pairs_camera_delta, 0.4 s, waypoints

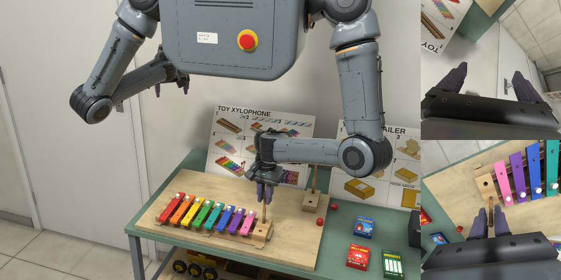R 177 190 1357, 2 89 46, -87 -21 45, 18. L -145 -183 1564, -9 57 82, -97 13 -20, 94. Base. Camera 944, -3 -89 -46

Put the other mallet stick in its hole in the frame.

R: position x=+0 y=-10 z=-5 rotation rx=-0.4 ry=+0.0 rz=-0.2 grip=+4 | base forward=+0 left=+0 turn_left=+0.0
